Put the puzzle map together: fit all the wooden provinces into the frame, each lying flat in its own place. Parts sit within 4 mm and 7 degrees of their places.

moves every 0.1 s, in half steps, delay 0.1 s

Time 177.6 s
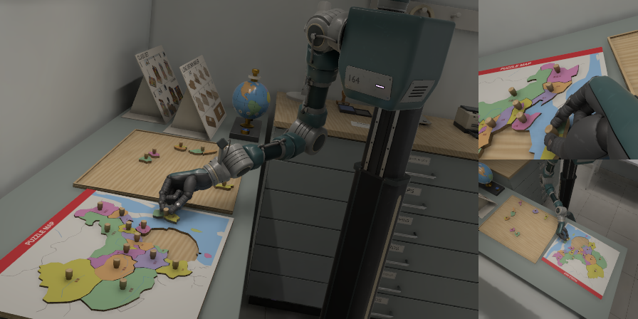C520 R472632508474558423405499531001t516535624i516557625m506545564r490543557l478541552e565600598

Rt500502500i500499500
Rt500499500i500501500
Rt500499500i500501500
Rt500498500i500502500
Rt500497500i500502500
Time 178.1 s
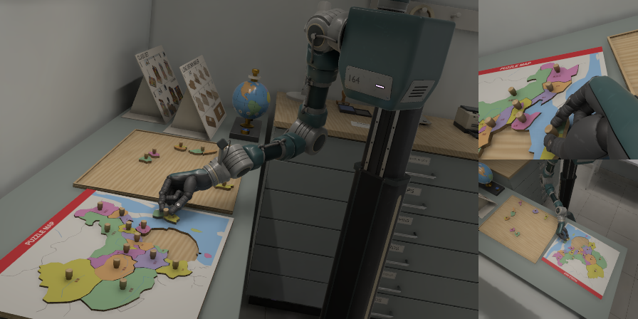C520 R472632508474558423405499531004t516533624i516559625m506545564r490543557l478541552e565600598

Rt500497500i500503500
Ri499504500m500500502r500499502l500499501
Rr500500503l500500503
Rt499499500m500498505r500500504l501498505
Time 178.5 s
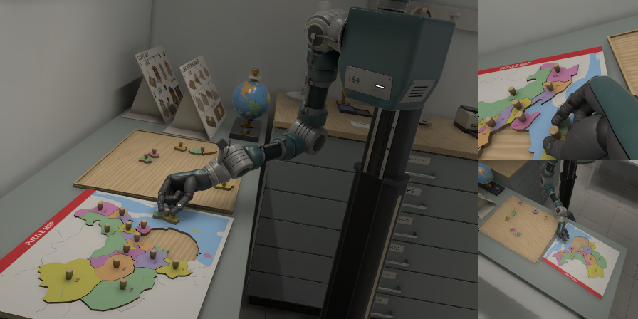C520 R472632508474558423405499531008t516530624i516563625m506545565r490542558l478541553e565600598

Ri500501500m500499504r500500504l500499503
Ri500501500r500500503
Rt500499500m500500502r500500502l500500502
Rm500500502r500500502
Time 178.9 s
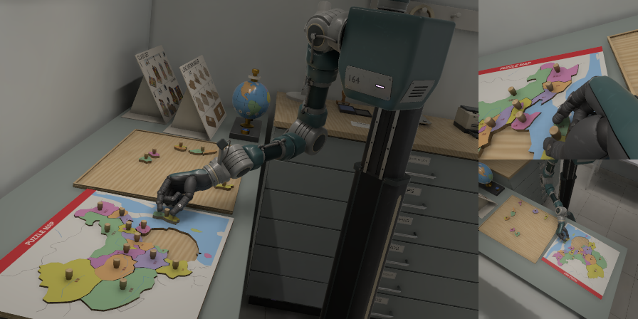C520 R472632508474558423405499531010t515529624i515565625m507543571r490542564l478540558e565600598

Rm500500502
R502498499m500500502r500499501l501500501
R502492499m500500502r500499501l501500501
R502486499m500500502
R502486499504500499500r500499501
R501486497510498497500
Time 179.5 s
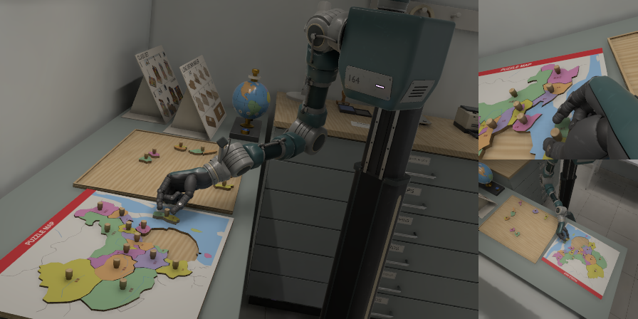C520 R472630508474558423405499531010t515529624i515565625m507543573r490541565l479540559e564600599

R501482496516496497500
R499480496524494497500
R499478496530492495500e437492513
R500478494533490492500
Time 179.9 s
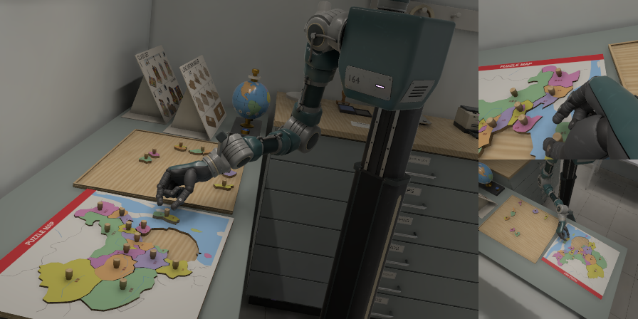C520 R472627508478569431404497528010t515529624i515565625m507543574r490540566l479540559e555599601

R500480494535490491500m500500501
R502480493536490493500
R500482494536490493500
R500482494536490493500
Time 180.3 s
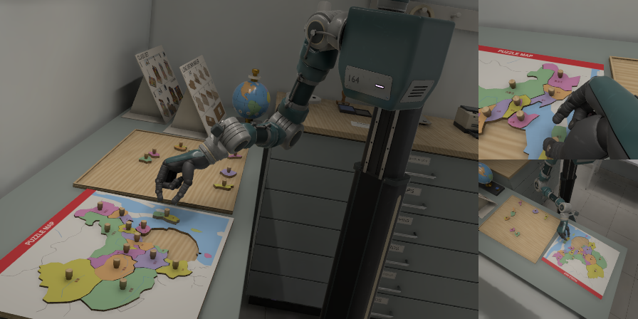C520 R472624507487586450402496520010t515529624i515565625m507543574r490540566l479540559e542598598

R500486494535490491500
R502490493535490491500
R502494493536490493500
R502496493536490493500
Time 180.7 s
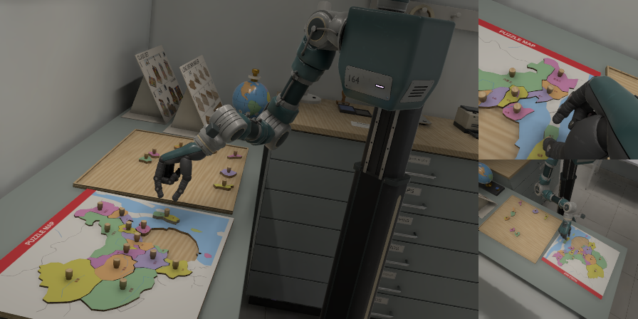C520 R472622507495596474401498512010t515529624i515565625m507543574r490540566l479540559e532597590

R502498493531492492500e457490463
R502498493527494494500
R501498497520496496500
R501498497510496499500
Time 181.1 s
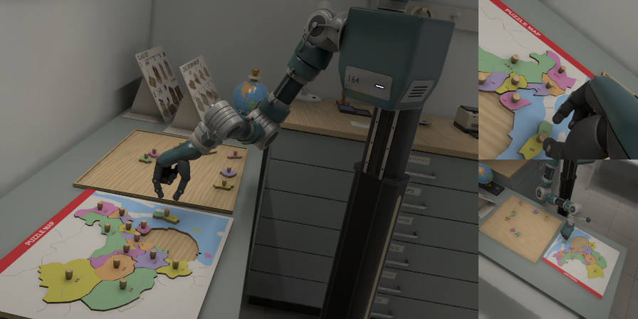C520 R472622506500600496400500506010t515529624i515565625m507543574r490540566l479540559e525596582

R502498499504498499500
hold
hold
hold
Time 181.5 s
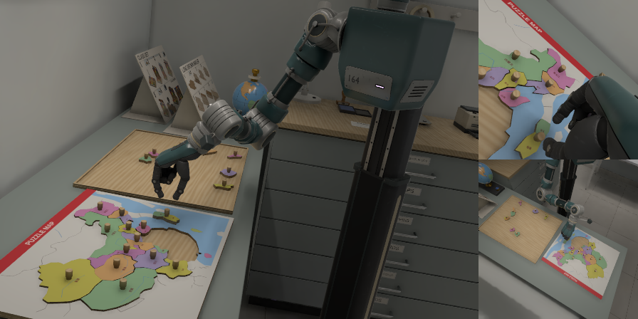C520 R472622506501600499400501505010t515529624i515565625m507543574r490540566l479540559e524596582

R503524501501500502500
R501546504
R503548503501500502500
R503536501t500502500i500497500
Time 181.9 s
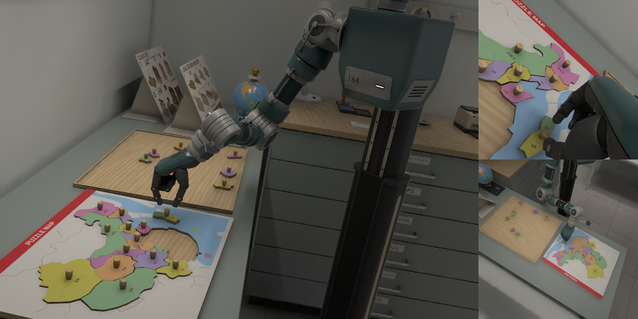C520 R472629507500600499400500505010t515529624i515565625m507543574r490540566l479540559e527596583

R502522499t500504500i500495500
R502510499t500504500i500495500
Rt500504500i500495500
Rt500504500i501495500
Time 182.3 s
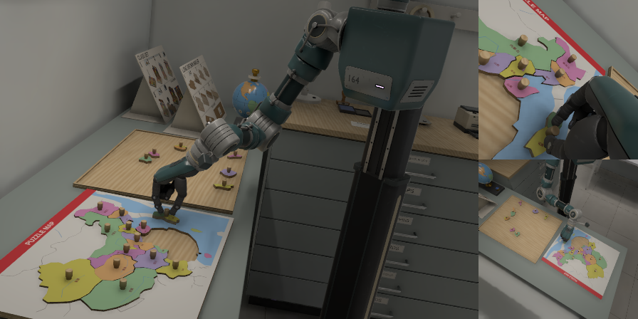C520 R472633507500600499400500505003t515533624i516560626m507543574r490540566l479540559e527597583

R502500499t500504500i501494500
Rt500502499i500496499m500500499
R502498499t501507498i501493497m500500497r500500498l500500498
R504492501r500500497
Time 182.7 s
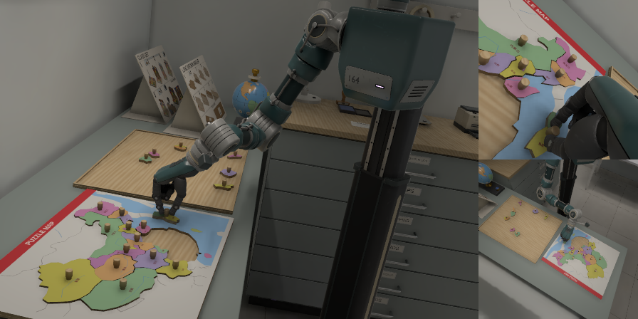C520 R472633507500600499400500505002t515533624i516557626m507543573r490540565l479540559e527597583

R504482499t501509498i501492498m500500497r500500497l500500497
R502470499i501492498m500500497r500500497
R505460494500502500500m500500497r500500497l501501498
R525464467500510500500m500500497r500500497l501501498e495502458
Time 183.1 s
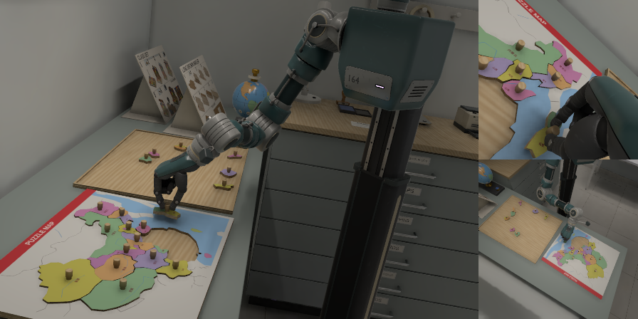C520 R472627507500600499400500505001t515534624i516558626m507543569r490540561l479540556e526597582

R547474437500520500500e507508422
R553490427502524499500m500500497r500501498l500500498
R547506435502522499500
R528522462
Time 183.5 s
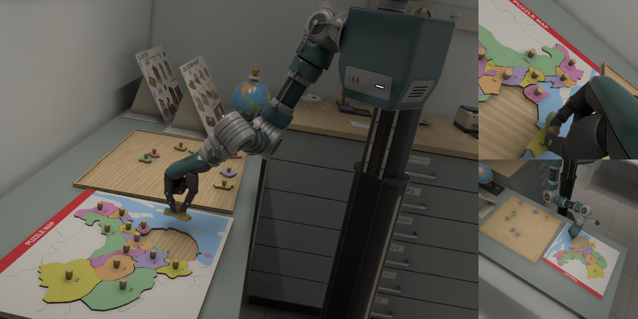C520 R482625493501600499402501521001t515534624i516558626m507543566r490541559l479541553e530598565

R511528488500504500500m500501498r499501499l500501499
R503526501
R503520501
R503512501
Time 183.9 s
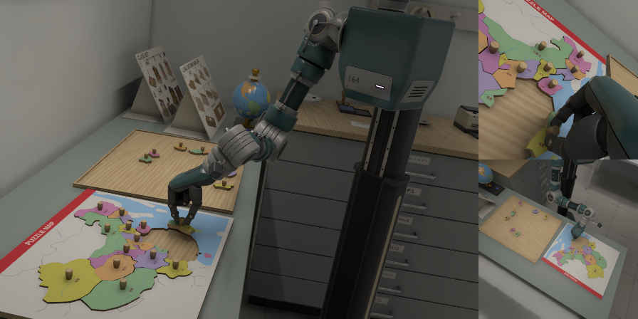C520 R483630491501600499403501523002t515534624i516558626m507545564r490542558l478541552e532599564

hold
R502498499
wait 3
R499504498499502503500
R499510498499506504500
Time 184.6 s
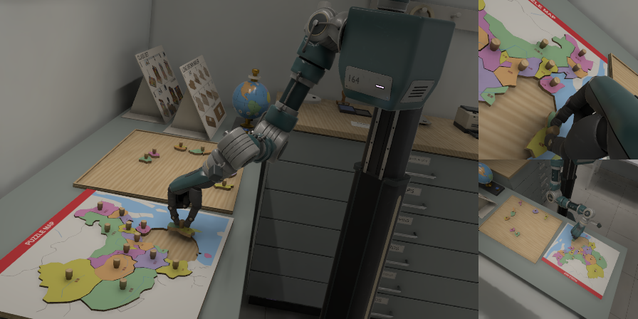C520 R483631491501600499403501523002t515534624i516558626m507545564r490542558l478541552e532599564

R502512499
R502510499
R503506501
R503504503
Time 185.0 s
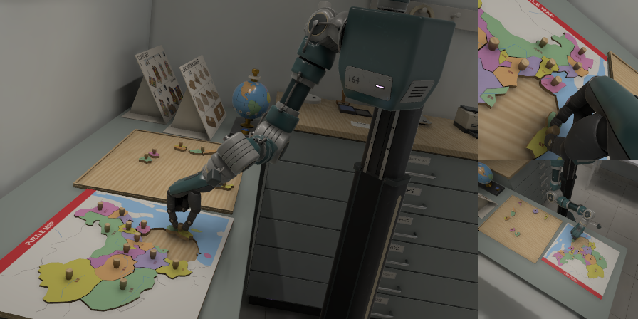C520 R482633491499600499403499525002t515534624i516558626m507545564r490542558l478541552e533599564

R503504503
R501504504
hold
hold
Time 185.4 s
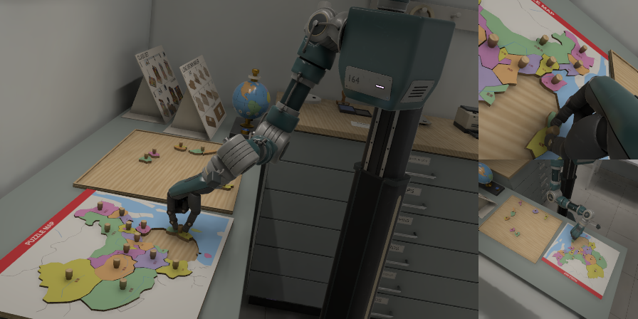C520 R482634492499600499403499525002t515534624i516557626m507545564r490542558l478541552e533599565

hold
Rt501504499i501496499
Rt500499500i500499500
R502498499i500501500
R502496499t500498500i500502500
R504490499t500498500i500502500
R504480499t500497500i499503500
R502466499t500496500i499506500m500500502r500500502l500499502
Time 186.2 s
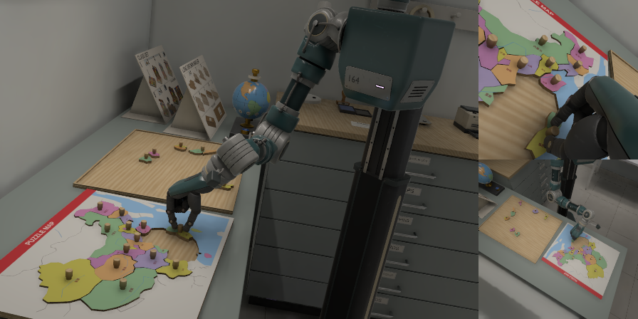C520 R482633492499600499403499525006t515531625i516560626m507545564r490542558l478541552e533599565

R501458502t500498500i499505499m500501504e485494498
R497462511m500500505r500499506l501498503
R490472528m499501504l500499502
R479486555m499498505r500499505
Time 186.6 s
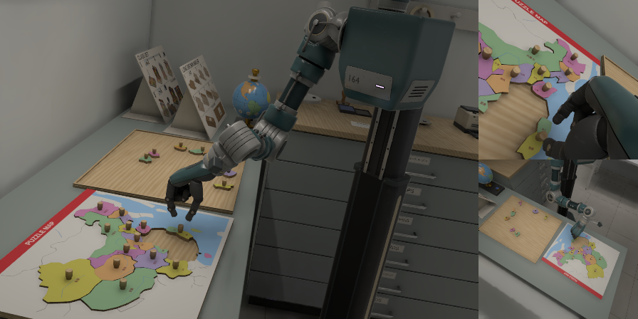C520 R482625494499600499403499525011t515529625i515565625m507545569r490541562l478540555e530598566

R469494577r500500502l500500502
R465498595i500499500m500499504r500500502
R462500606e490488595
R461500611501502502500l501500502e492482601
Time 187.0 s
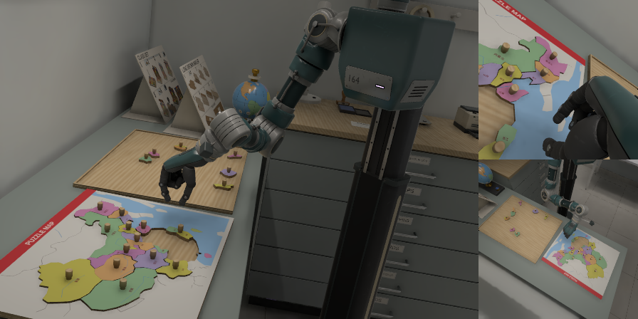C520 R474624511499600499403499525010t515529625i515565625m506543574r490541566l478539557e529597583

R464498612
R470498610
R474498611l500500501
R480498611502502499500
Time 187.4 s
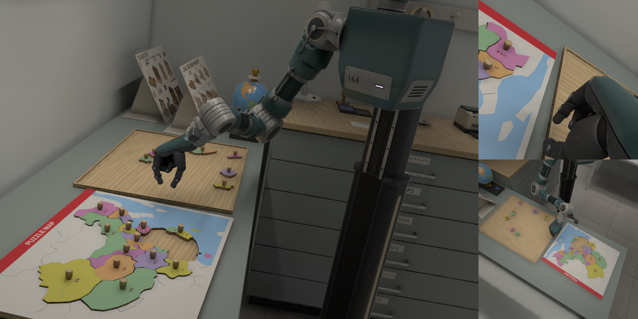C520 R466624535499600499403499526010t515529625i515565625m506543574r490540566l479539559e531592605

R485498612e519456595
R489498612e526450597
R495498613501502502500e537448591
R504498612e547446584
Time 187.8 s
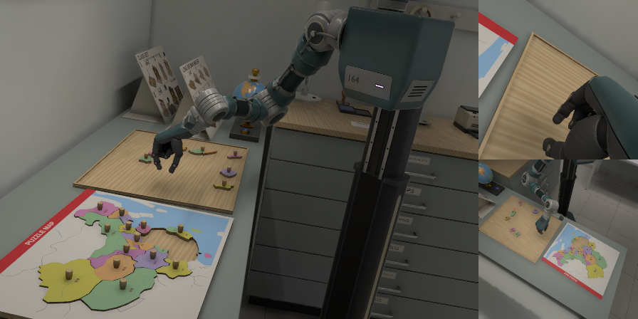C520 R463624560499600500404499526010t515529625i515565625m506543574r490540566l478539559e537582624

R509498615e554444578
R515500615e562444571
R521500613500502500500e569446560
R528500615e577446551
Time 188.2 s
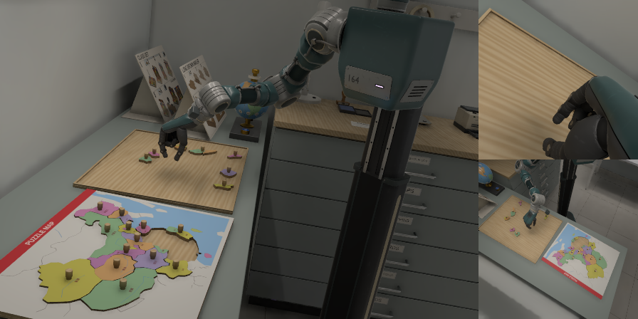C520 R465624585499600499404499527010t515529625i515565625m506543574r490540566l478539559e550570640

R532500616e580446542
R536500616e594468521
R540500615502502499500e608500491
R545500616e610520470
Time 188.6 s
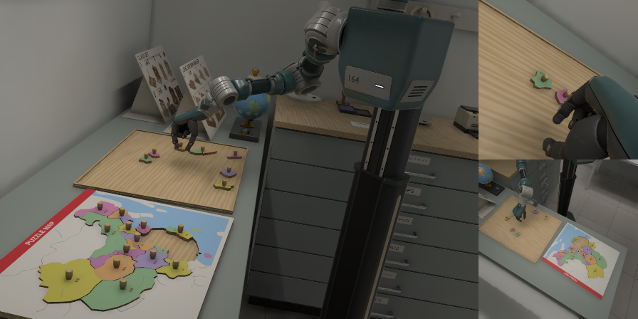C520 R471624610499600499404499528010t515529625i515565625m506543574r490540566l478539559e570564644

R546502613e598526459
R544506601e575526458
R537510585500502500500e553528460
R526514557e530526468
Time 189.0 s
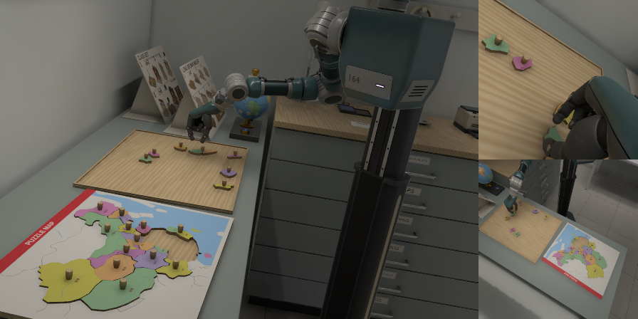C520 R480625634498600499404499529010t515529625i515565625m506543574r490540566l478539559e588569636

R516516533e514514483
R506510513e503504495
hold
hold
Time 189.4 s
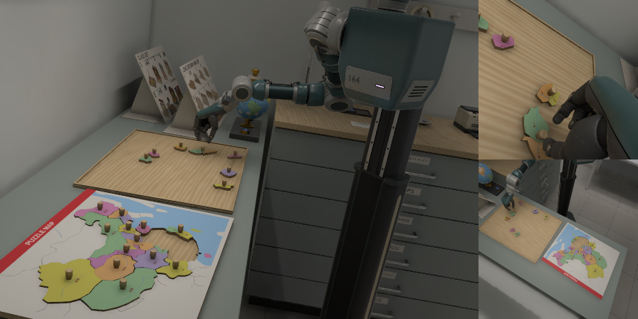C520 R483627641498600499404499530010t515529625i515565625m506543574r490540566l478539559e590571633

hold
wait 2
R496500495
hold
hold
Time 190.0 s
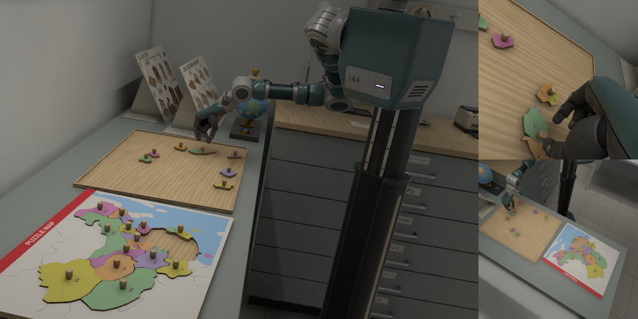C520 R483627640498600499405499530010t515529625i515565625m506543574r490540566l478539559e590571633

hold
R501508496
R501520496499500498500
R501528496
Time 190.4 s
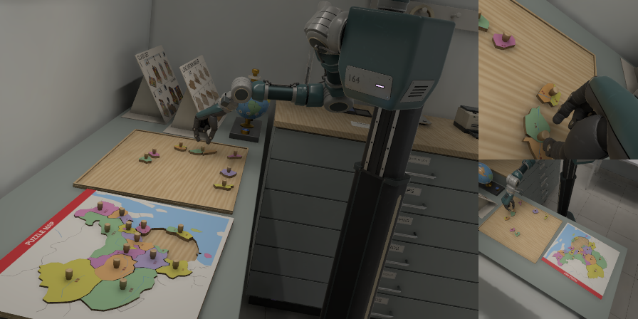C520 R483629640499600499405499530010t515529625i515565625m506543574r490540566l478539559e589572633

R499528498t500504500i500497500
R499522498t500506500i500495500
R501512497t500506500
R501504497t500506500i501495500
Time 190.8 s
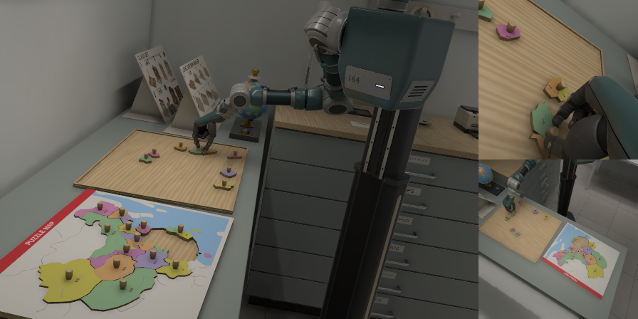C520 R483634640499600499405500530003t515534625i515561625m506544574r490540566l478539559e589573631

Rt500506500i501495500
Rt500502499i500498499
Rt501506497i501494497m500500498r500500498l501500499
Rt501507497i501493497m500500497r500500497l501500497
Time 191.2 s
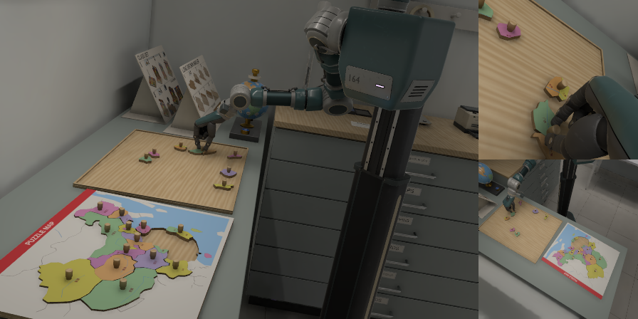C520 R483634640499600499405500530001t515535625i516559625m506544574r490540566l479539559e589573631

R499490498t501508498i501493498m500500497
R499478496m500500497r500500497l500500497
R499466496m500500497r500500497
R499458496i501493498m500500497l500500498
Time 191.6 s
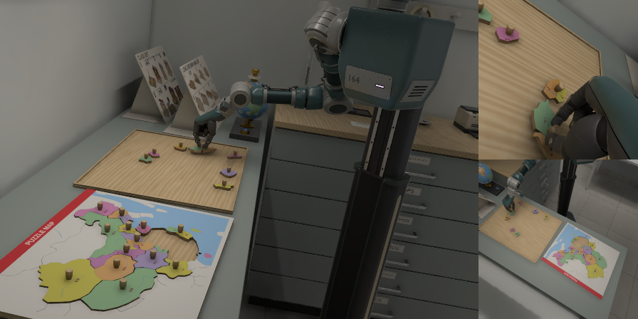C520 R483630640499600499405500530001t515536625i516559625m506544570r490540562l479540556e589572632

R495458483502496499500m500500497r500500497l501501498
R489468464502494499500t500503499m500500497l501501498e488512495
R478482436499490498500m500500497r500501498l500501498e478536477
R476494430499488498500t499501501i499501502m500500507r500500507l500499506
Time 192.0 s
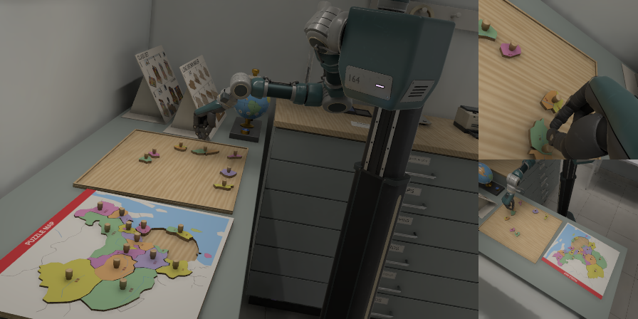C520 R481624633500600499403500525000t516541623i517554624m506544566r490540559l479541553e587574631

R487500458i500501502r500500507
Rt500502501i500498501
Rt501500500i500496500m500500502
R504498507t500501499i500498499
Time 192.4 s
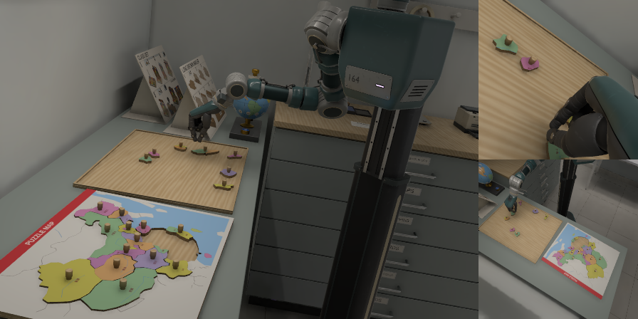C520 R479624628500600499403500522000t515541625i516554626m506544574r490540566l479539560e585576630

R516494533500496500500t500497499i500502499
R529496558501494502500t500492500i499508499
R531506566501494502500t500489500i498514500e528484502
R527512552501494502500i499509500e518498492
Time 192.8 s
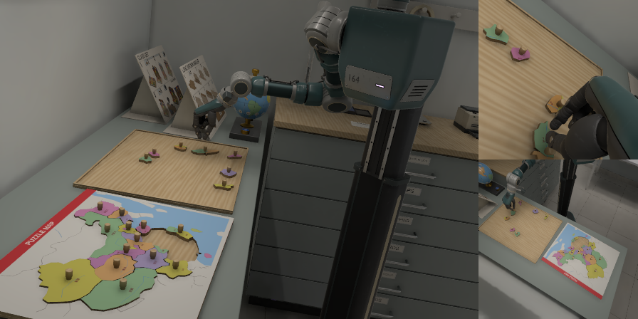C520 R484624638500600500402500519003t515534624i515561625m506544574r490540566l479539560e591571632

R514508525e507500496
hold
R499500498
Ri500501500
R499506496
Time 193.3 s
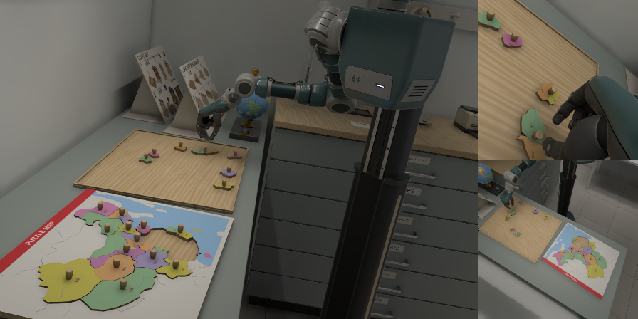C520 R485625642499600500402499517010t515529624i515564625m506544574r490540566l479539560e592571631

R498524492
R500538492
R500540494
R499532496t500504500i500496500
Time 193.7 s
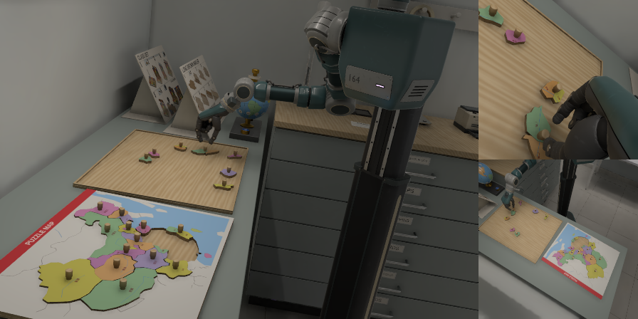C520 R485631641499600500402499518010t515529624i515565625m506544574r490540566l479539560e591574629

R499520496t500505500i500495500
R499510498i500495500
Rt500504500i501495500
Rt500504500i501495500
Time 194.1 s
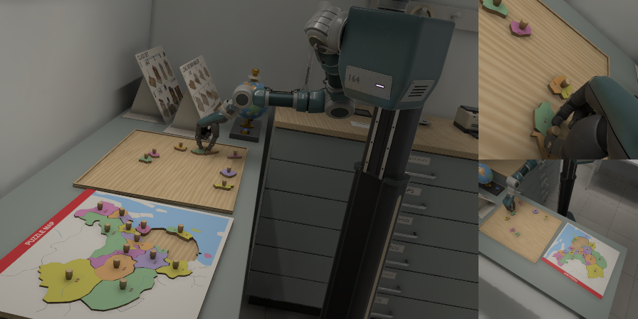C520 R485635641499600500402499518003t515533624i516560626m507544574r490540566l479539560e591575629

Rt500501499i500498499
Rt500505498i500494498m500500498r500500498l500500499
R501496496t501507497i501493497m500500497r500500497l500500497
R501488496m500500497
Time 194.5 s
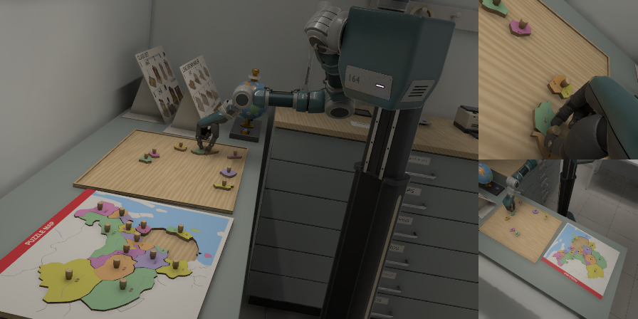C520 R485635641499600500402499518002t515534624i516558625m507544573r490541565l479539559e591575629

R499476498t501507498m500500497r500500497l501500497
R499464498m500500497r500500497
R498456492500498500500m500500497l501501498
R493458479499496498500m500500497r500500497l500500498
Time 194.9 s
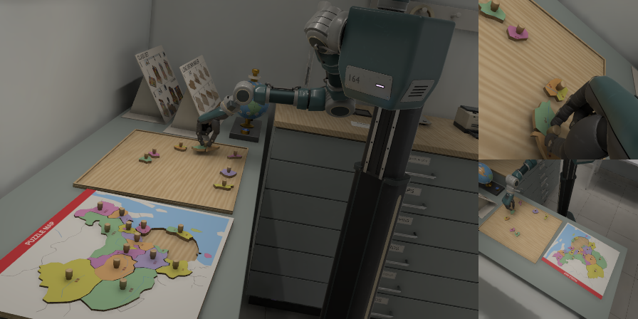C520 R485629641499600500402499517002t515534624i516558625m507544570r490540561l479539555e592573630

R486468461499494498500
R476484430502490499500m500500497r500501498l500501498
R468496403502484499500
R461500382500480500500
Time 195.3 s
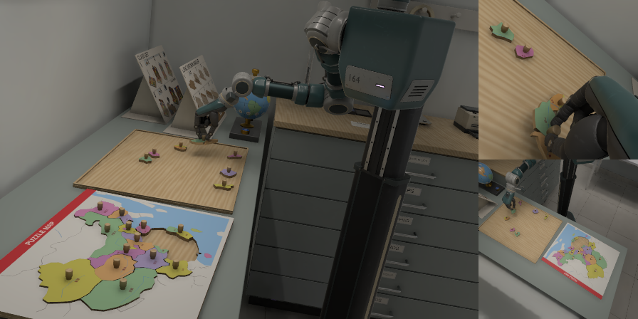C520 R482623630500600500401500511002t515534624i516558625m507544566r490541559l479540553e587575630

R458500373500480500500m500500499r499501499
R459500370500480500500
R464500371500478500500
R468500372499478498500
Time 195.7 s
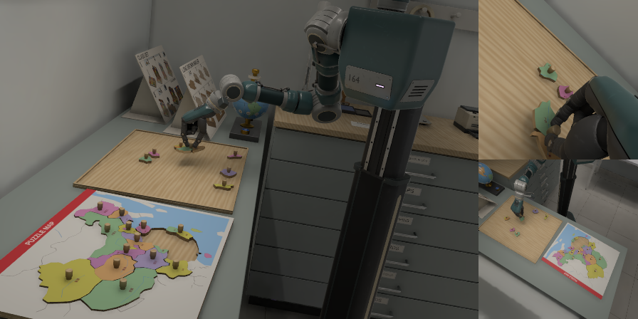C520 R473623603500600500400500496002t515534624i516558625m507544565r490542558l479541553e575583627

R471498373499478498500
R475498374500478500500
R482500376500480500500
R488500376498480501500
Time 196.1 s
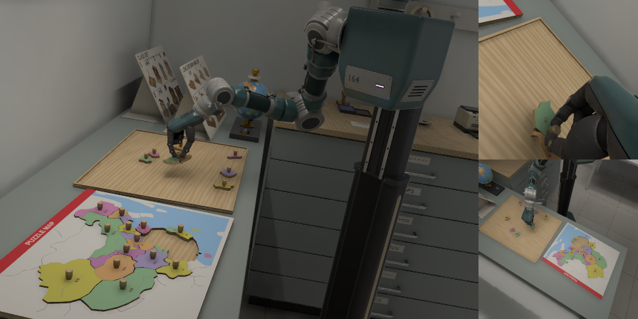C520 R467623576500600501402500480002t515534624i516558625m507544565r490542558l479541553e560590620

R493500378498478501500
R500498380499478498500
R507498381499478498500
R511498381498480501500
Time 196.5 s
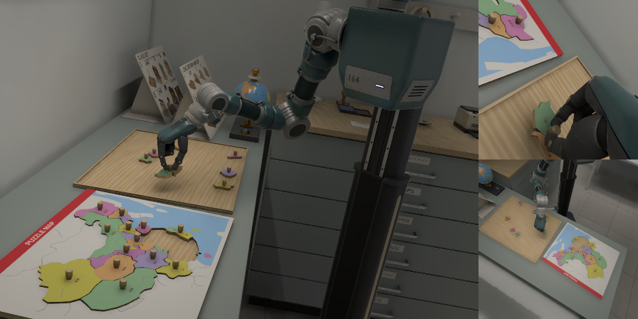C520 R466623550501600501407501464002t515534624i516558625m507544565r490542558l479541553e548595609

R518500383498480501500
R525500385500478500500
R529498386500478500500
R534498387497478499500
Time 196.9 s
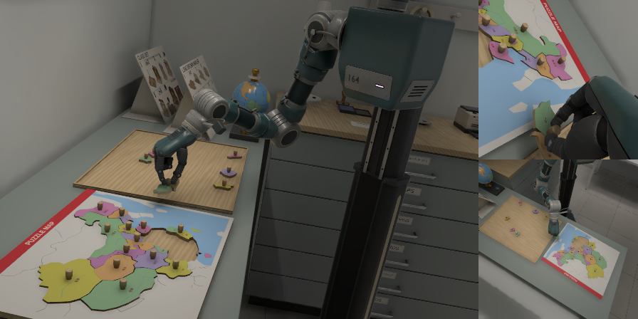C520 R470623525501600501413501450002t515534624i516558625m507544565r490542558l479541553e541599595

R538498387497478499500
R543500390500480500500
R548500391500480500500
R549498390497478499500
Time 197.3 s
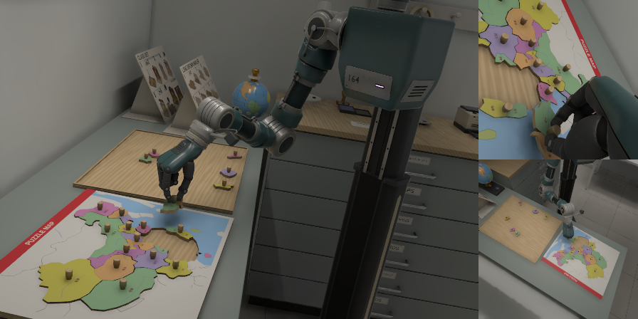C520 R478623501501600501422501437002t515534624i516558625m507544565r490542558l479541553e538601580

R549498395497478499500e472494444
R546498406500482500500e463488457
R537500425500486500500e461486468
R526504450498490501500e474492479
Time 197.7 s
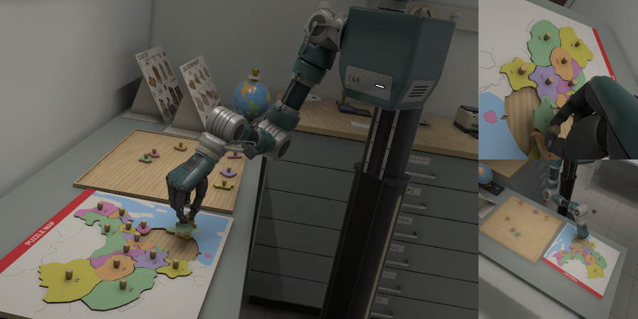C520 R488623479502600501432502426002t515534624i516558625m507544565r490542558l479541553e532599570

R516512472498494501500e493498490
R509522489
R506528498
R503526501
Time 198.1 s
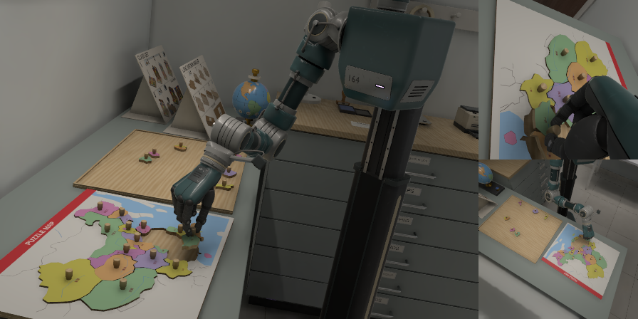C520 R491627473501600500435501424002t515534624i516558625m507544565r490542558l479541553e531599569

R502520499
hold
hold
hold
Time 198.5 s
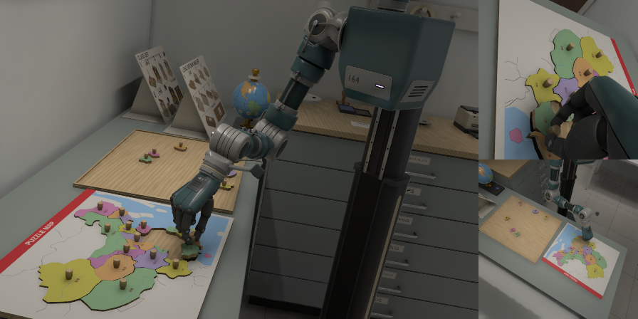C520 R491630473502600500435501424002t515534624i516558625m507544565r490542558l479541553e532599569

hold
hold
R503498503
hold
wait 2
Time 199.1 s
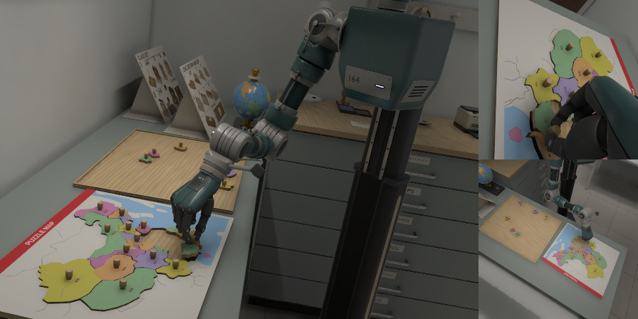C520 R491630474501600500435501424002t515534624i516558625m507544565r490542558l479541553e532599569

R503506501497502505500
R504510501497502509500
R507510502498502507500
R504508501
